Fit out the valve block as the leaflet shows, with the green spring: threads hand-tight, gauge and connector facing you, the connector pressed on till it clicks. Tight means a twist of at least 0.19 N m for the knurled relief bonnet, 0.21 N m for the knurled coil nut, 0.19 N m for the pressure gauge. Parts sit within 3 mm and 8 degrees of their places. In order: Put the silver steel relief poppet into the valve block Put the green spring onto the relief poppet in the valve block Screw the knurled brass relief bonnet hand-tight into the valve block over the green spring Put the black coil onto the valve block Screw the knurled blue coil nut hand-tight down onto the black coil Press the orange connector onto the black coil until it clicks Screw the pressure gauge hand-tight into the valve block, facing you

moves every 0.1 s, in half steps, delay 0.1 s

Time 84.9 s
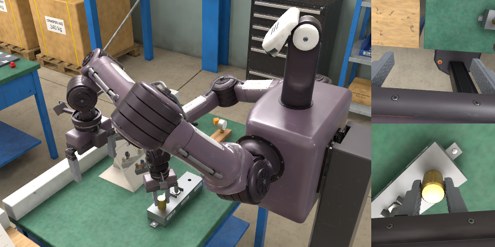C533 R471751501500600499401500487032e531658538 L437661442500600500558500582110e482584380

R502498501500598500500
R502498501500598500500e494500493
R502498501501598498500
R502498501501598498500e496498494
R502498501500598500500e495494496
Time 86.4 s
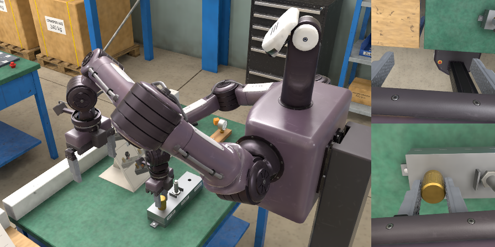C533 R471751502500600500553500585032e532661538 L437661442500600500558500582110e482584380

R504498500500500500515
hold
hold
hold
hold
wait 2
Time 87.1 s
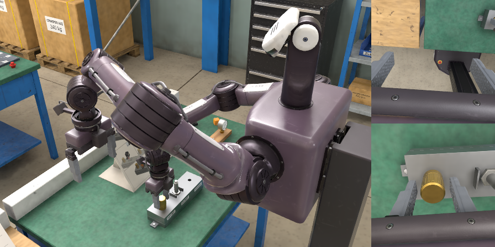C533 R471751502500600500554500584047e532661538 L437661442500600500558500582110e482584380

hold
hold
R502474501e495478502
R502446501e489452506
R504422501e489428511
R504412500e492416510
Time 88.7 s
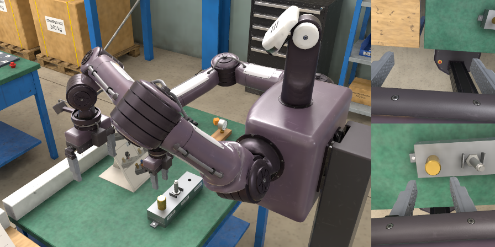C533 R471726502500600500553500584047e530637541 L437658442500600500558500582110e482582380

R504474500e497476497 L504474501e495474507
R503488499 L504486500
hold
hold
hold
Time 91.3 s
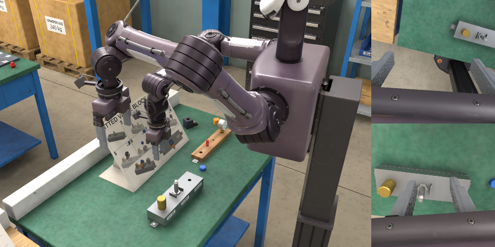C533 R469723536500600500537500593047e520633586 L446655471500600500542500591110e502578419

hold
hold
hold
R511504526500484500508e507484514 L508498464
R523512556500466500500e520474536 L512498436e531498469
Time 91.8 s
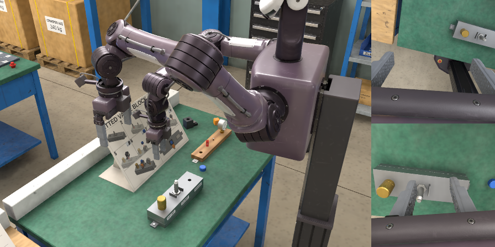C533 R469723536500600500537500593047e520633586 L446655471500600500542500591110e502579419

R534516578500452500500e531480553 L512498453e527492485
R541518592500444500500e538486560
R539520602499440502500e545488561
R537524601498438499500
R537522596500438500500
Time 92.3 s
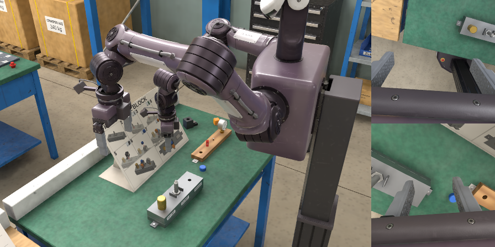C533 R479729561500600500485500599055e532627604 L448655462500600500542500591110e507578415

R538520595500438500500
R540520595500438500500
R540520595500440500500
R541522598500438500500
R539522597500438500500e551512535
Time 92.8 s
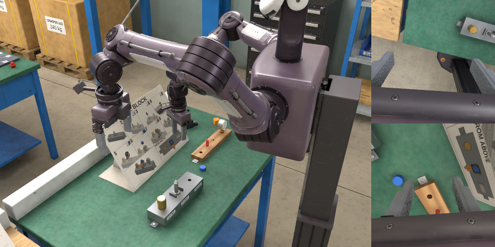C533 R489735587500600500432501574055e547625616 L448655462500600500542500591110e507578414

R537520596500438500500e553520534
R536520598502438501500e551526529
R530520598502438501500e544524524
R523520599500438500500e530520516
R514520600500438500500e514522508
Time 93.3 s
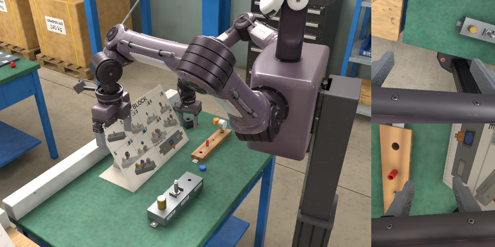C533 R498741615500600500403500523055e560631624 L448655462500600500542500591110e507578414

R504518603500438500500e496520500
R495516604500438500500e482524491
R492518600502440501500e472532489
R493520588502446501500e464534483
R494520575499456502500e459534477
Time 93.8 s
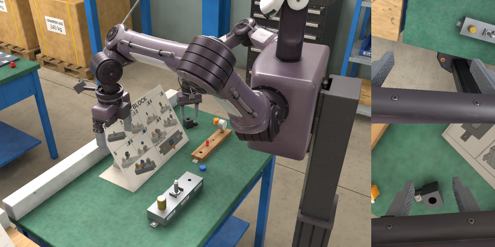C533 R497747644501600500406500466055e557638622 L447655463500600500542500591110e507578415

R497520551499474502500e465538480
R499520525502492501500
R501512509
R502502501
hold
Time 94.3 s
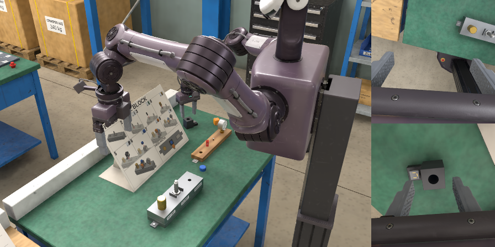C533 R496752654500600499413500451055e552644619 L447655463500600500542500591110e507578414

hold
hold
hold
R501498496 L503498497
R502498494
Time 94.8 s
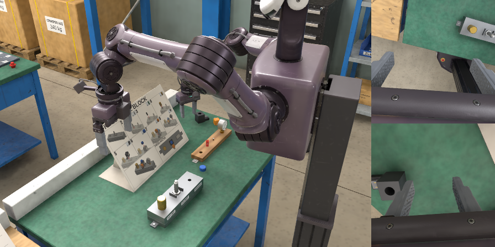C533 R496752654500600500413500451055e552644619 L448655463500600500542500591110e507578414

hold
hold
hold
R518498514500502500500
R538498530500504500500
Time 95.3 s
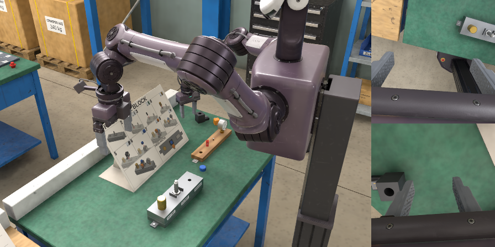C533 R497752655500600500412500452055e553644620 L448655462500600500542500591110e507578414

R555498546500506500500
R561498552500506500500
R551498544500506500500
R536498529
R519498512
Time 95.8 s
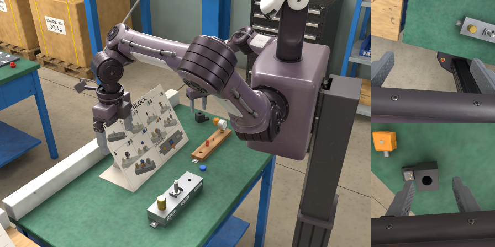C533 R511752667500600499410500456055e559644623 L448655463500600500542500591110e507578414

hold
hold
hold
R501508498
R501520498502498501500
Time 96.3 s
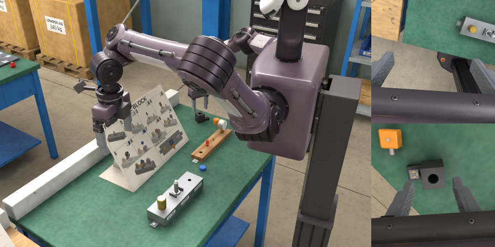C533 R511753668500600500410500456055e559645623 L448655462500600500542500591110e507578414

R501532496
R501538496
R501532496
R501520496
R503508497
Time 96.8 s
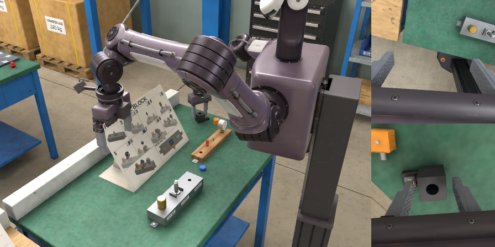C533 R511762667500600500411500455055e556652620 L448655462500600500542500591110e507578414

hold
hold
R501496498500500500474
hold
R503498497
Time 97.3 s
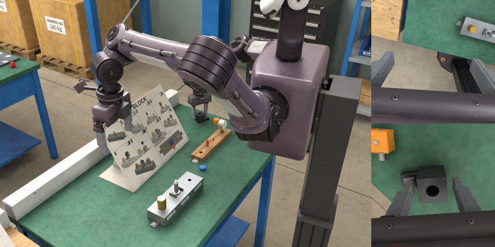C533 R511762667500600500411500455055e555652619 L448655462500600500542500591110e507578414

hold
hold
hold
hold
hold
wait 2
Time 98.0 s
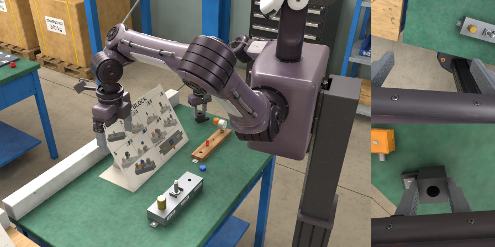C533 R511762667500600500411500455038e555652619 L448655462500600500542500591110e507578414

R502470494
R500444485499502502500
R494440455499510502500
R489448418500518500500
R484458399500520500500e531464514
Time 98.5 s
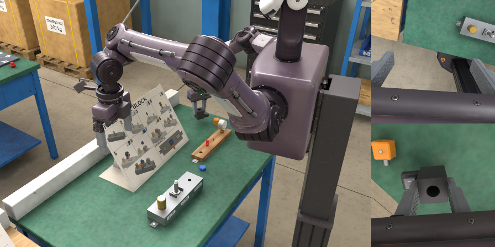C533 R510753661500600500408500460038e562644624 L448655463500600500542500591110e507578414

R484470395500520500500
R484478395499520497500
R481478396498522499500
R481478396500522500500
R484478395500522500500
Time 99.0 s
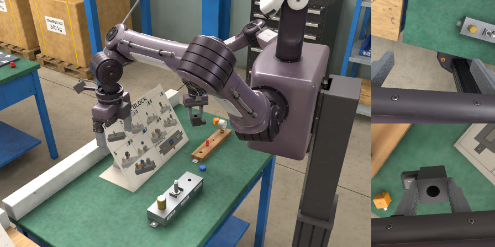C533 R504745629500600501402500482038e569639627 L448655462500600500542500591110e507578414

R484478395500522500500
R484478395498520499500e465500490
R483478396498520499500e464500488
R483478396500522500500e457500485
R484480395500522500500
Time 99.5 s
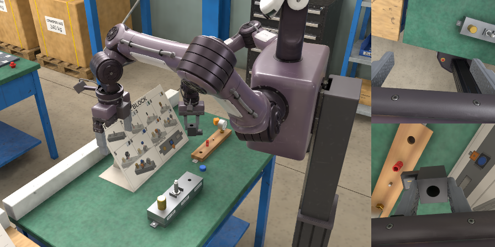C533 R499739600500600500400500502038e561639624 L448655462500600500542500591110e507578414

R483478396500522500500
R483476396500522500500
R485480397500522500500
R483480396500522500500e431486457
R483478396498520499500e427480450
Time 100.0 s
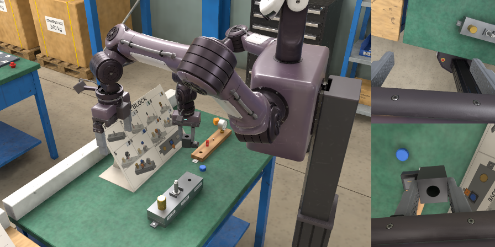C533 R493734571500600501403500523038e545639616 L448655462500600500542500591110e507578414

R483476396500520500500e430478444
R485478397500522500500e432470439
R484478399499522502500e436472434 Le496502509
R484478399497522501500e441476427 Le497500507
R484478399498522499500e444478418
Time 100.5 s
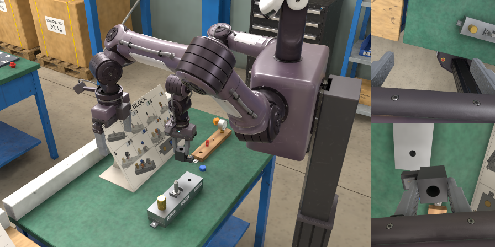C533 R488729542500600500410500543038e527632598 L447655462500600500542500591110e507578414

R484482399500520500500e450472415
R487494409499518502500e460488422
R489508425499516502500e470508434
R496522455
R500524485500502500500
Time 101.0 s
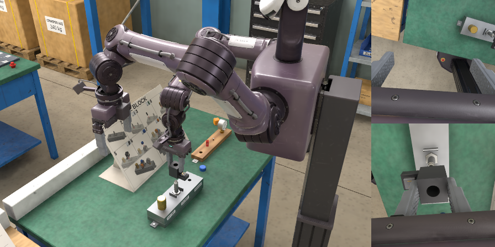C533 R484730520500600500417500556038e517631579 L447655462500600500541500591110e507578415

R502516501
hold
hold
hold
hold
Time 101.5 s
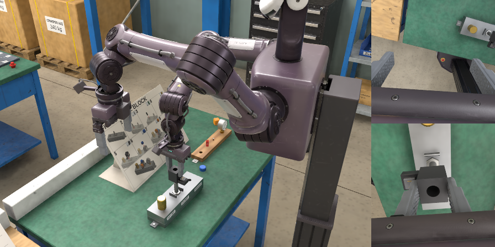C533 R484732520500600500417500556038e517632578 L448655462500600500542500591110e507578415

hold
hold
R503498503
hold
hold
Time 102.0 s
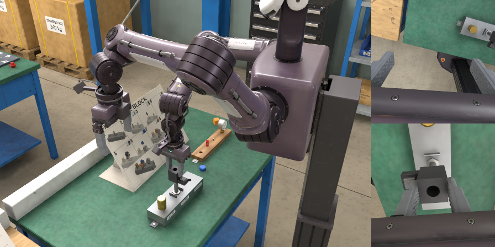C533 R484732520500600500417500556038e517632578 L447655462500600500542500591110e507578415

R504496501
hold
R504500501
R504504501
R504508501
R504508500
R503508499
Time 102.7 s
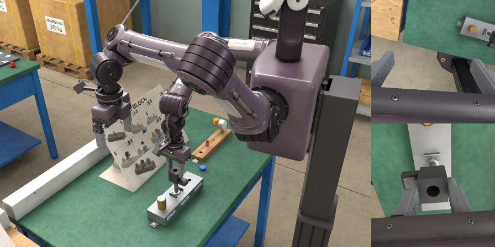C533 R484734520500600500417500556038e517633578 L447655462500600500542500591110e507578415

R502508501
R504508501
R504506501
R504504501
R504504501
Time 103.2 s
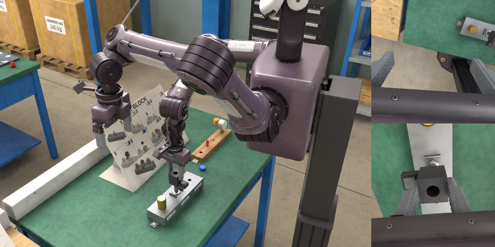C533 R484737520500600500417500556038e516635578 L447655462500600500542500591110e507578415

R502506501
R502508501
R504508501
R504508501
R502508501
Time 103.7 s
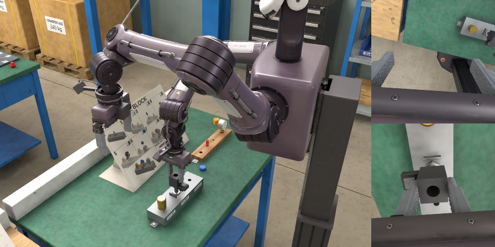C533 R484740520500600500417500556038e516637577 L447655462500600500542500591110e507578415

R502508501
R504508501
R504508501
R504508501
R502508501
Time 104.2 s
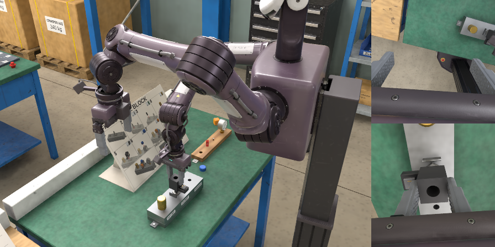C533 R484742520500600500417500556038e516638577 L447655462500600500542500591110e507578415

R502508501
R504508501
R504508501
R502508501
R502508501
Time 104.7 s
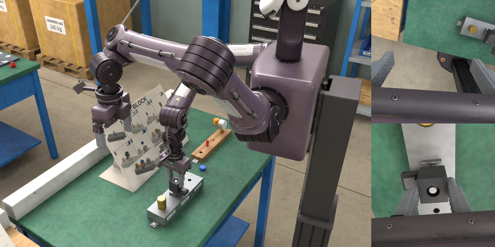C533 R484746520500600500417500556038e516641576 L447655462500600500542500591110e507578415

R504508501
R504506501
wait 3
R502498501500500500515
hold
hold
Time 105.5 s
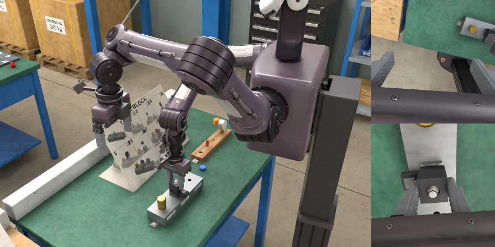C533 R484748520500600500417500556038e516642575 L448655462500600500542500591110e507578415

hold
hold
hold
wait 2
R504472501e500480504
R505446504500496500491e502462512
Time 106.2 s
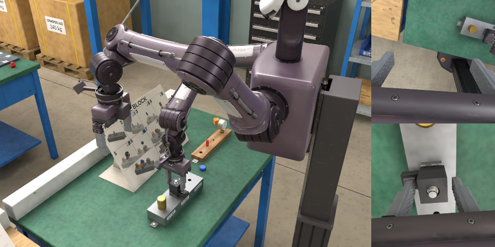C533 R484747520500600500417500556053e516640576 L447655462500600500542500591110e507578415

R512434518500474500500e506450524
R523438535500450500500e513448537
R535474559500436500500e522460554
R543518575500430500500e525476555
R546542580498428499500e528490554
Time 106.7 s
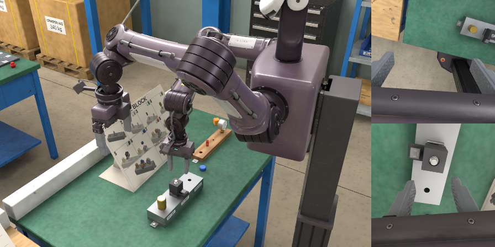C533 R489735530500600500402500519044e521629588 L448655462500600500542500591110e507578414

R544546580500426500500e525492544
R544546578500426500500e531510551
R545544576500428500500e544542567
R547546577500428500500e559560575 Le494500504
R546546579500428500500e562554566
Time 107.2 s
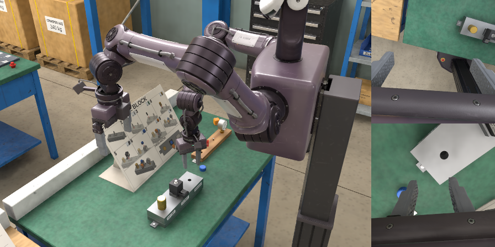C533 R501748551500600500413500451044e533635605 L447655462500600500542500591110e507578414

R542542573500436500500e558538553
R536536562500450500500e554532543
R527526545500472500500e544528530
R519518529e528518517
R507508514e510506506
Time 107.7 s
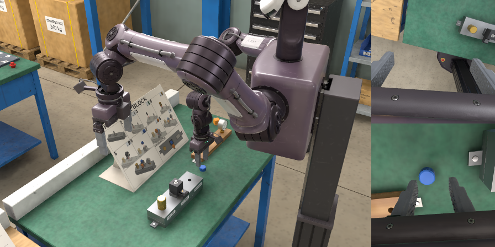C533 R511758568500600500442500418044e546643616 L448655462500600500542500591110e507578414

hold
hold
R502498501
R502502501
R503522499
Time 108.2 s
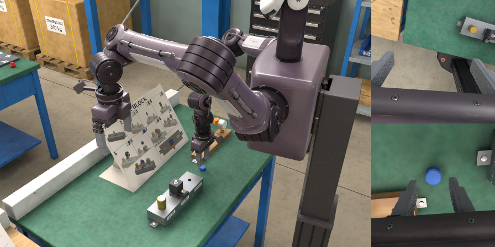C533 R511759569500600500442500418044e546643616 L448655462500600500542500591110e507578414

R503542499
R503540499
R502528501
R502514501
hold
